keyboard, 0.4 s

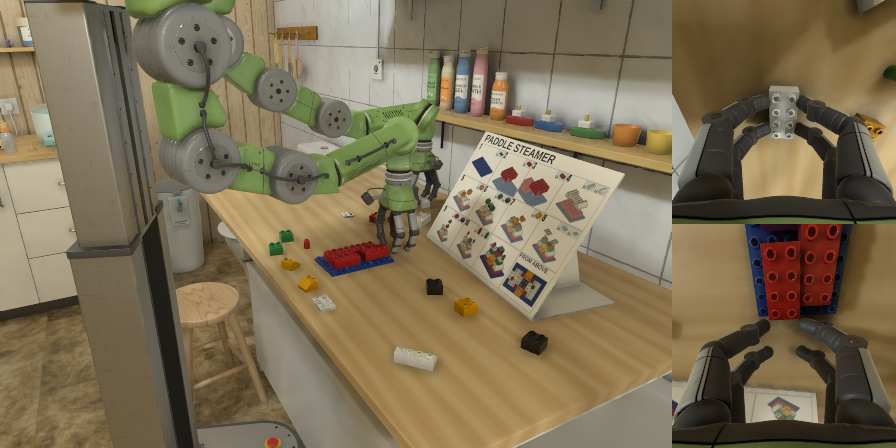R 133 470 1068, -1 100 -1, -42 1 91, 30, tips 18 -22 146, 18 23 147, -18 22 147, -18 -22 147. L 248 479 1428, 0 100 0, -90 0 -43, 25, tips 18 20 146, 18 -21 146, -18 -22 146, -18 19 146. Base. Camera 1360, -1 36 93, 100 2 0

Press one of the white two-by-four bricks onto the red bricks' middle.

R> d2 w1 x21 thumb 0 5 0 index 0 -6 -1 middle 0 -6 -1 ring 0 6 -1 L> x15
